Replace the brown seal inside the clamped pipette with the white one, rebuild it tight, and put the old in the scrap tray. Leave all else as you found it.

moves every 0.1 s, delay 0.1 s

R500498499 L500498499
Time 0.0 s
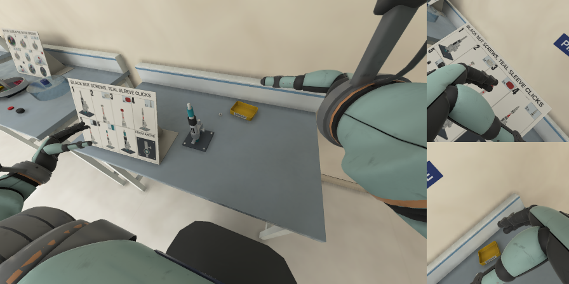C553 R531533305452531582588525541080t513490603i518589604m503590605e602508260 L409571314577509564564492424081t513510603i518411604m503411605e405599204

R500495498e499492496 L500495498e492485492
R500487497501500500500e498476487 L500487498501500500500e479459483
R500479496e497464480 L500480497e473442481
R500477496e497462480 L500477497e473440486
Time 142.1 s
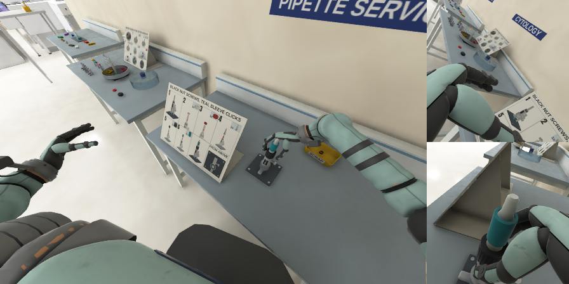C551 R555616330466587465428500569045t513510605i518568605m503568605e609582258 L411573320577509563564492424081t513510603i518411604m503411605e389575201

R497497500500462500500t500505500i500495500m500495500
R498497499500472499500
R499498499500481499500i500495500m500495500
R500499499500489499500t500504500i500496500m500495500
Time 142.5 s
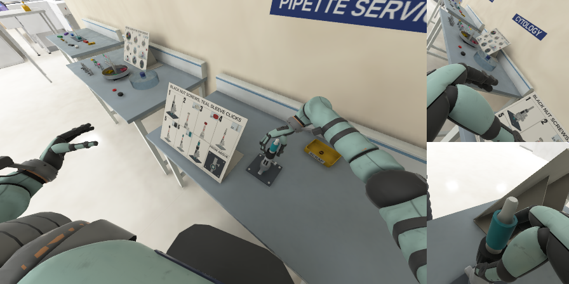C551 R555615330487587453403499524037t513514605i518564605m503564605e593574275 L411573319577509563564491424081t513510603i518411604m503411605e390575201

Rt500504500i500496500m500495500
R501498498500501499500t500504500i500496500m500495500
R501499498500507499500t500505500i500496500m500500499
R502499498500513500500t500502499i500499500m500499499
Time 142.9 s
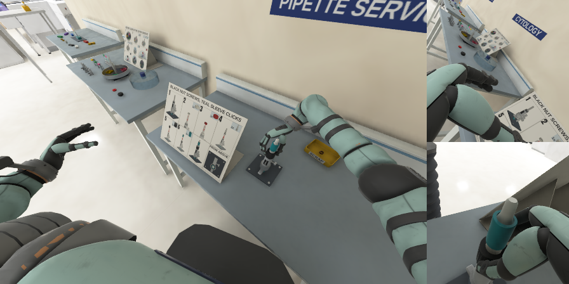C551 R555615330490587452402500520031t513517605i518560605m503560606e589572278 L411573319577509563564491424081t513510603i518411604m503411605e390575201

R503499498500521500500t501509498i500496499m500497499
R503499498500531500500t501514497i499492498m500494499
R503499497501541500500t502516496i499490497m500493498
R504499496501551500500t502516496i499490498m500493498
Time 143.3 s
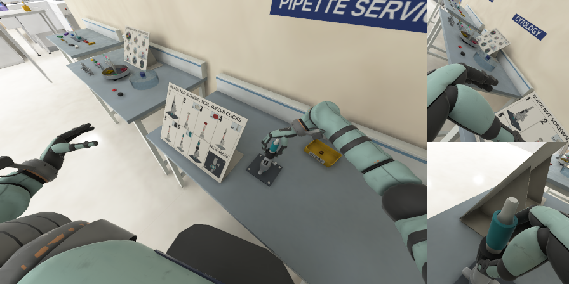C551 R555616330474588459417501555029t513518604i518559605m503560605e600578269 L411573319577509563564491424081t513510603i518411604m503411605e390575201

R504500496500557500500
R503500495500557501500t501515496e529506457
R502500494501556501500e515510468
R500500494501555501500e499521480
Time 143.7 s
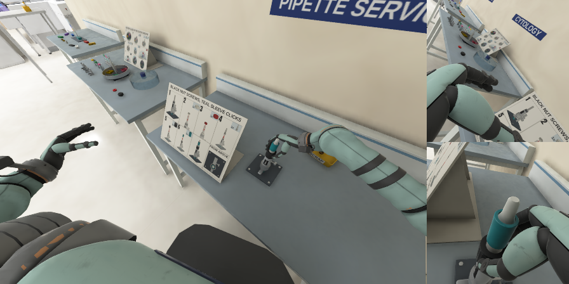C551 R555616330453588491484501599028t514520604i518560605m503561605e616582249 L411573320577509563564491424081t513510603i518411604m503411605e390575201

R499500495501556501500
R499499496501558501500
R499498496501557500500
R498498497500549500500
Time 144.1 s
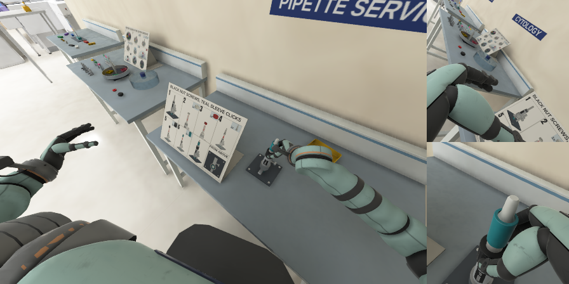C551 R555616330462587531563501577028t514520604i518560605m503560605e610594245 L411573320577509563564491424081t513510603i518411604m503411605e390575201

R498498498500538500500t500509498i499493498m500495499e438537510
R499498497500525499500t500502500i500499500m500499500e446530502
R500498497500513499500t501500500i500501500m500501500e464518498
R501499498500502500500t501499500i500502500m500502500
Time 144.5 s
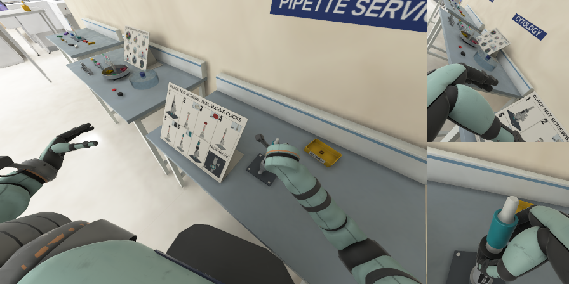C551 R555615330481587545592500539030t513518604i518561605m503561605e586609249 L411573319577509563564491424081t513510603i518411604m503411605e390574201

R502499498500490500500t501499500i500502500m500502500
R502499499500477499500t500498500i500503500m500503500
R503499501500464500500t500493500i500506500m500506500
R503499502499452500500t499494500
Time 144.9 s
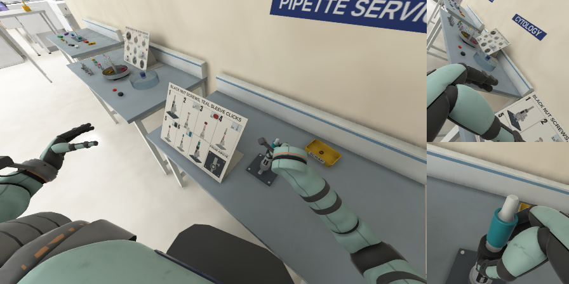C551 R555616330472588539581500559034t514517604i518564605m503564605e591608248 L411573320577509563564491424081t513510603i518411604m503411605e390574201

R503499501499444500500t499495500m501503500
R502499501499441501500
R502497503500441502500
R503496505501442502500
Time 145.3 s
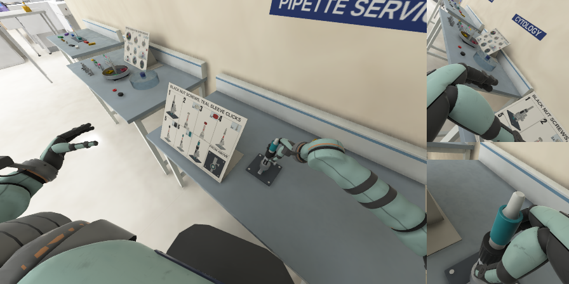C551 R554617330453588504511502599044t513511604i518568605m504568605e613590244 L411573320577509563564492424081t513510603i518411604m503411605e389575201

R502496505501442502500
R499496505500441501500e472490545
R497496503500443501500e461488552
R496496501500450501500
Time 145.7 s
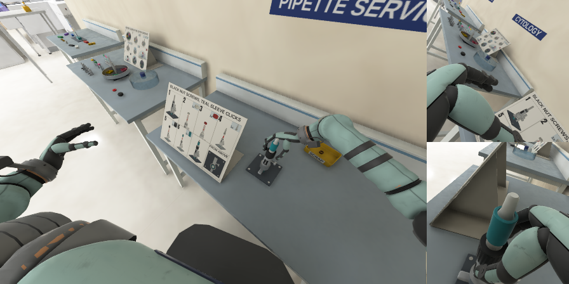C551 R555616330463588470439501579044t513511604i518568605m504568605e610581257 L411573320577509563564492424081t513510603i518411604m503411605e389574201

R497496500501460501500t500505500i500496500m500496500
R498497499501470500500t500506500i500495500m500495500
R499498499500479499500m500495500
R500499499500488499500t500504500i500495500m500495500
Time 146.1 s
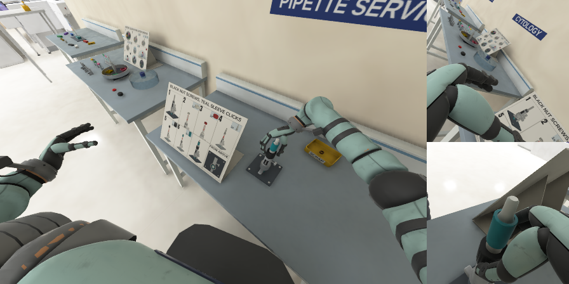C551 R555615330487588454403499525037t513515604i518565605m504564605e594574274 L411573319577509563564491424081t513510603i518411604m503411605e390574200

R500499499500494499500t500504500i500495500m500495500
Ri500495500m500495500
Rt500499500i500494500m500499500
Rt500504499i499497499m500498499
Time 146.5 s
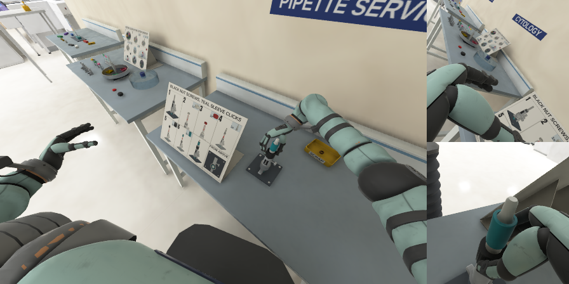C551 R555615330491588452401500517031t513517605i518561606m504561606e589572278 L411573319577509563564491424081t513510603i518411604m503411605e390574201

Rt500511498i499494498m500496498
Rt501515497i499492498
R501499498500502500500t501511498i500494499
R501499498500506500500t501511498i500493499m500496499
R502499499500512500500
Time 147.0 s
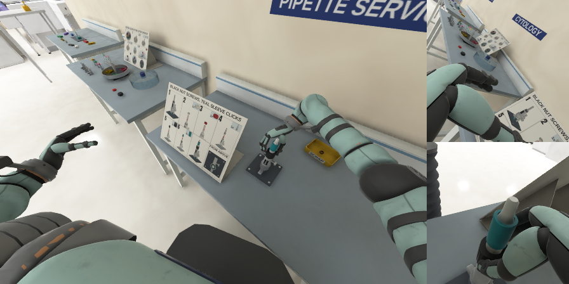C551 R555615330491588453402500519029t513518604i518560605m504560605e590572278 L411573319577509563564491424081t513510603i518411604m503411605e390574201

R502499498500519500500t501512497i499492498m500495499
R503499498500529500500t501514497i499491498
R503499498500539500500t501516496i499490497m500494498
R504499496500549500500
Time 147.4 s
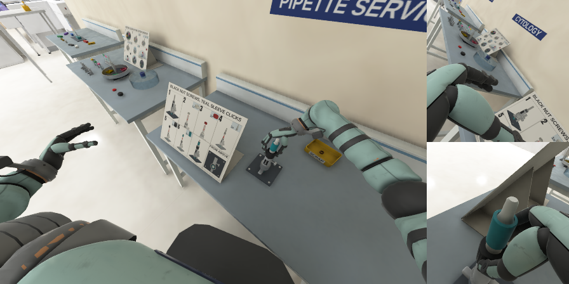C551 R555615330478588457411501546029t513518604i518559605m503560605e600577270 L411573319577509563564491424081t513510603i518411604m503411605e390574201

R504500496501556500500
R504500495501558500500m500494499
R501500494501556501500e515515464
R500500494501556501500e495532475
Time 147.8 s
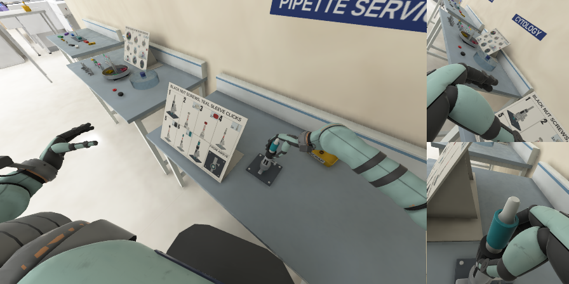C551 R555616330454588490481501598028t513520604i518560605m503560605e617580250 L411573320577509563564491424081t513510603i518411604m503411605e390574201

R500500495500558501500e479539489
R499500496501560501500
R499499496501558500500
R499498497501550500500
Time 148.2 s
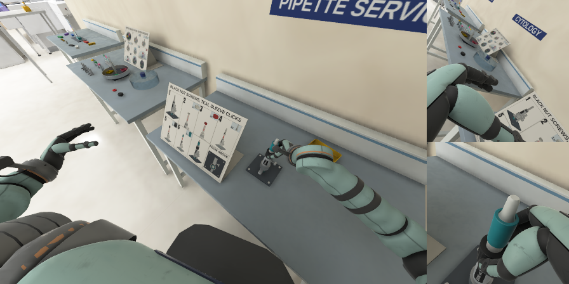C551 R555616330461587530562501579028t513520604i518561605m503561605e609596245 L411573320577509563564491424081t513510603i518411604m503411605e390575201

R498498498501540499500t500510498i500491499m501495499e436536510
R499499498500527499500t500503500i500498500m500499500e443529503
R500499497500514499500t501500500i500501500m500501500e461518499
R501499498500502500500t501499500i500502500m500502500
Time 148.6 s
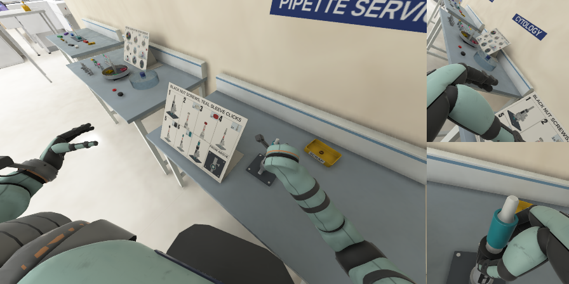C551 R555616330480587545592500540029t512518604i518560606m503560606e584611249 L411573319577509563564491424081t513510603i518411604m503411605e390574201

R501499499500491500500i500502500m500502500
R502499500500478499500t500498500i500503500m500503500
R503499500499465500500t500494500i500507500m500506500
R503500501499453500500i500505500
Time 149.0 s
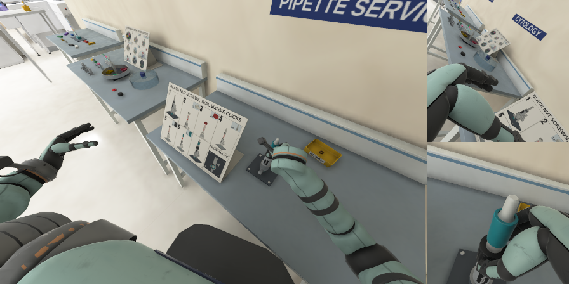C551 R555616330472587540582500557034t513517604i518564606m503564606e589609247 L411573319577509563564491424081t513510603i518411604m503411605e390574201

R503499502499445500500
R503498502499441501500
R502497502500441501500t499498500
R503497504501442501500
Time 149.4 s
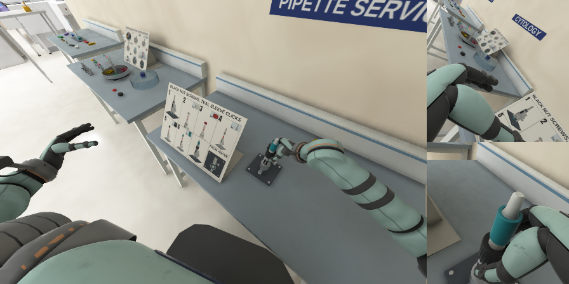C551 R554616330453588505513501599044t513512604i518568606m503568606e612593244 L411573320577509563564492424081t513510603i518411604m503411605e389574201

R502497505500442502500
R499496505500441502500e474487545
R496496504500443502500e462487552
R496496502501449501500e458482549
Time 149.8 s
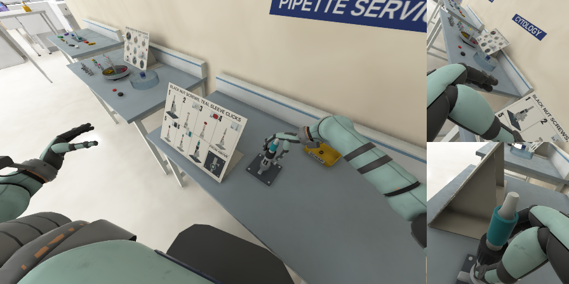C551 R555616330465587467433501574045t513510604i518568606m503568606e610582257 L411573320577509563564492424081t513510603i518411604m503411605e389574201

R497497500501458500500t500504500i499497500m500496500
R498497499500469500500t500505500i499495500m500495500
R499498498500479499500t500505500i500495500m500494500
R499498498500487499500t500505500i500494500m500494500
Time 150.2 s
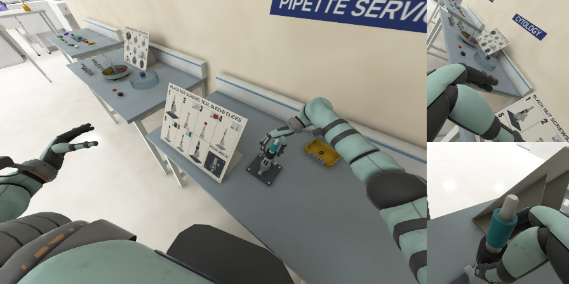C551 R555616330486587453403499526038t513514604i517565606m503565606e594575274 L411573319577509563564491424081t513510603i518411604m503411605e390575201

R500499499500493499500t500504500i500494500m500494500
R501499499t500504500i500494500m500494500
Rt500504500i500499500m500499500
Rt500504499i500496499m500498499
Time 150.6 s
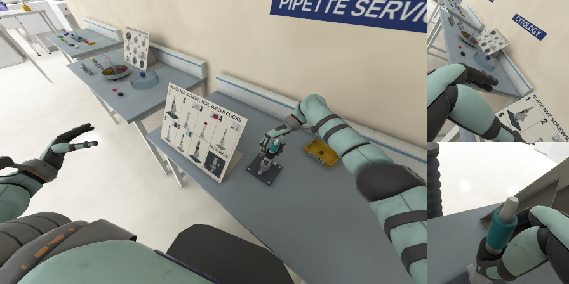C551 R555616330492588452401500517031t513516605i518560606m503560606e588572278 L411573319577509563564491424081t513510603i518411604m503411605e390575201

R501499499500500500500t501511498i500493498m501496498
Rt501516496i500488497m501493497
hold
Rt502520494i499486496m500492497
R501498498500503500500t503530489i498480493m500489496
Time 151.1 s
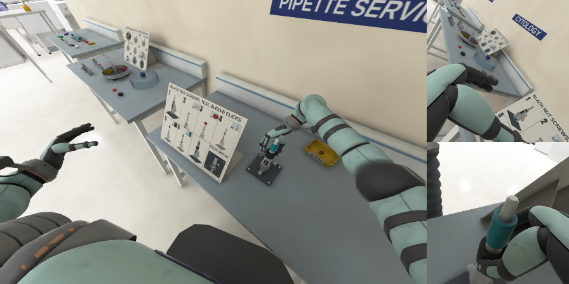C551 R555616330492587452401500517028t513518604i518559605m504560605e588572278 L411573319577509563564491424081t513510603i518411604m503411605e390575201

R501498498500507500500t502523493i499484495m500491497
R501498499500511500500
R502498499500516500500m501492498
R502498498501521500500t502524492i499484495m501491497
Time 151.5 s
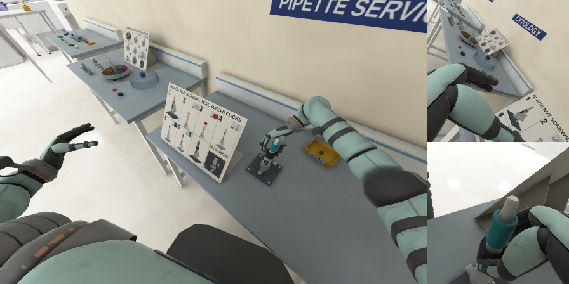C551 R555616330486587453404500529027t513519604i519558605m503559605e592574275 L411573319577509563564491424081t513510603i518411604m503411605e390575201

R502498498501525501500t503527490i498481494m501490497
R503498498500527501500t504531488i498480493m500488496
R502498498500527501500t504532487i498479492
R502499498500527501500i498478492
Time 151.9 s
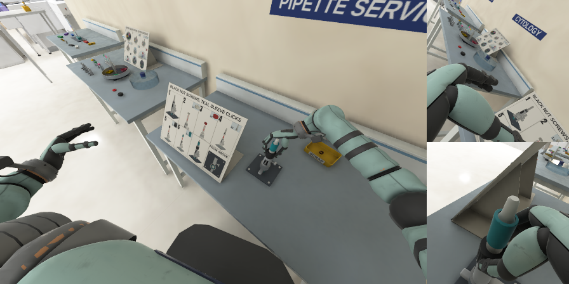C551 R555616330470588462422500562027t513519604i519559605m503559605e603580265 L411573320577509563564491424081t513510603i518411604m503411605e390575201

R502499498500527501500m501488496
R502499498500527500500t503528489i499480493m501489496
R502499497500527500500t503531487i499478492m501488496
R502499497500526500500
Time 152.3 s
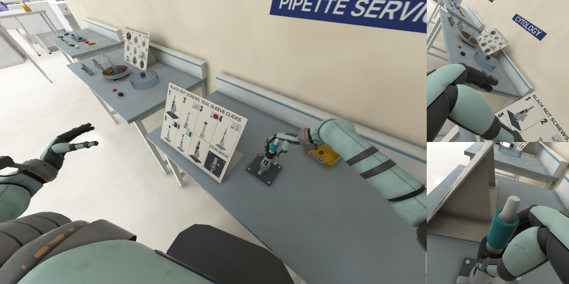C551 R555616330457588478453500588027t513519604i518559605m502559605e612583254 L411573320577509563564491424081t513510603i518411604m503411605e390575201

R502499497499526500500i499478492
R502499497499527500500
R502499497500527500500
R502499496500526500500
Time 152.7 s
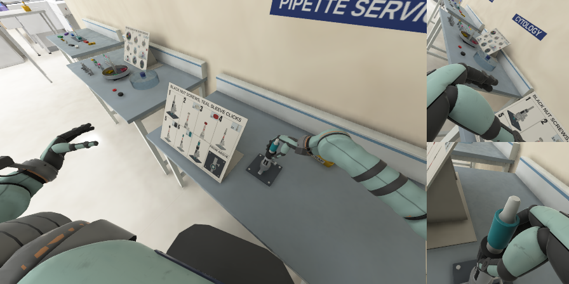C551 R555616330452588496492500600027t513520604i518559605m502559605e617584247 L411573320577509563564491424081t513510603i518411604m503411605e390575201

R501499496500527500500
R501499497500527500500
R502499497500527500500
R501499497500528500500
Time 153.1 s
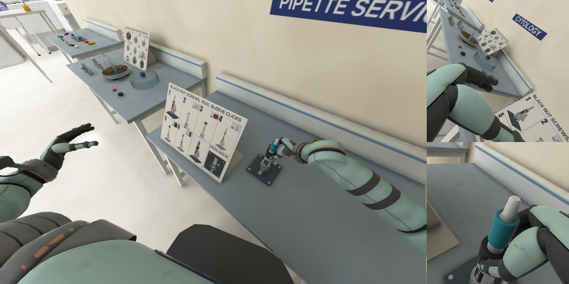C551 R555616330453587513526500597027t510520604i518559605m502560605e615588244 L411573320577509563564491424081t513510603i518411604m503411605e390575201

R501499497500528500500
R502500497499528499500
R503499496499528499500t510529488m501485494
R503499496500528499500
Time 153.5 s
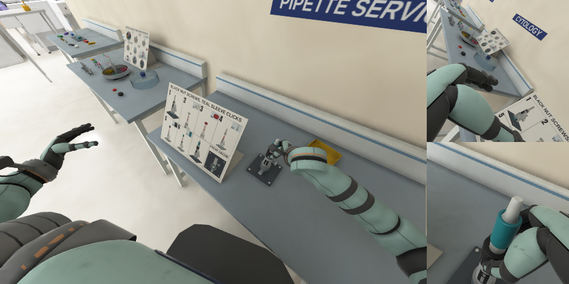C551 R554616330461587530562500579026t507521603i519558605m503562606e608597246 L411573319577509563564491424081t513510603i518411604m503411605e390575201

R502499498500492500500t514528489m500483493
hold
hold
hold
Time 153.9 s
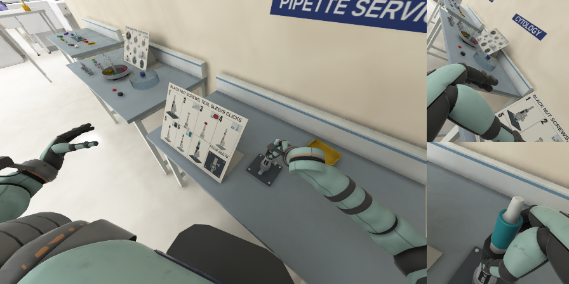C551 R554616330461587531563501577026t510521603i519557605m504562606e606597246 L412573319577509563564492424081t513510603i518411604m503411605e390574200

hold
Rt511529489
R501498498500500500500
hold
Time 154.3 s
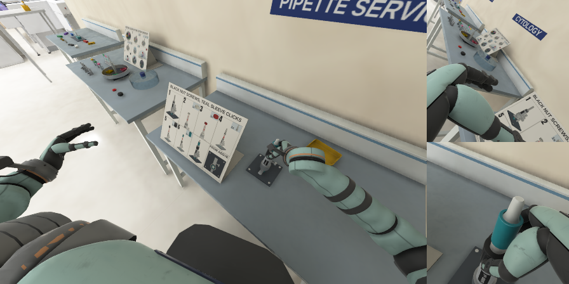C551 R554616330462587531563500577025t510521603i519557605m504562605e607597246 L411573319577509563564491424081t513510603i518411604m503411605e390574200

Rt512530488
hold
Rt509522493i498485495m500489497
Rt503506499i499496499m500497499
R502498497499502500500t500499500i500501500m500501500
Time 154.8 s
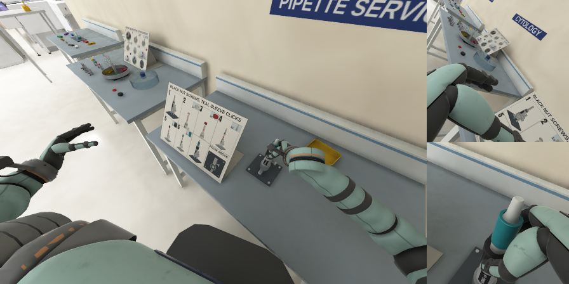C551 R553616330461587531563500578026t510521603i518557605m504562606e606597246 L411573319577509563564491424081t513510603i518411604m503411605e390574201

Rt500499500i500501500m500501500
R502498498t501498500i500501500m500501500
Rt501498500i500501500m500501500
Rt501492500i500505500m500505500
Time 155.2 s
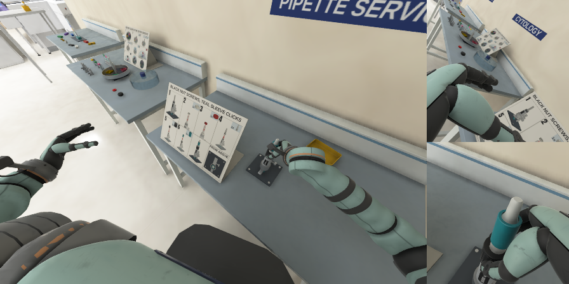C551 R554615330461587531564501577031t510519604i519560606m504564606e606597246 L411573320577509563564491424081t513510603i518411604m503411605e390575201

Rt502488500i499512499m500511499
Rt502484501i499518499m500515499
Rt502483500i499518499m500517499
Rt501482500i500517500m500516500
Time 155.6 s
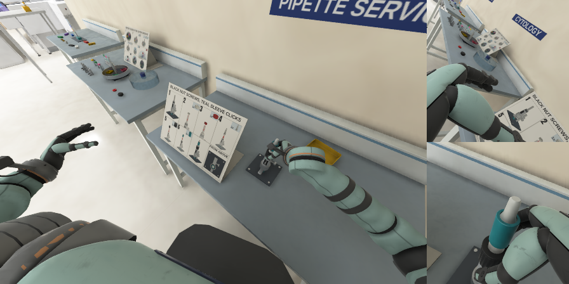C551 R554616330462587531564501577056t511506604i518574605m504576605e606597247 L411573320577509563564491424081t513510603i518411604m503411605e390575201

Rt501486499i500512499
hold
hold
hold
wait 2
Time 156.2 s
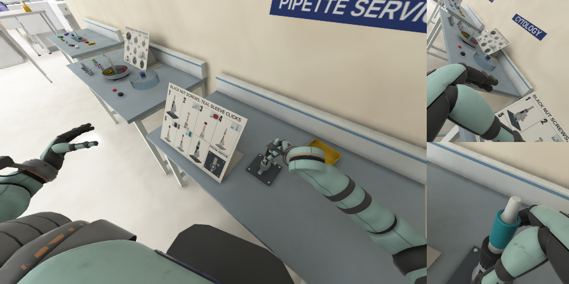C551 R554615330462587531564501577080t513490603i518589604m504589605e606597247 L411573320577509563564491424081t513510603i518411604m503411605e390575201

hold
R501498499
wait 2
R501498498
R502498498
R502498498
R503498497
R506497494
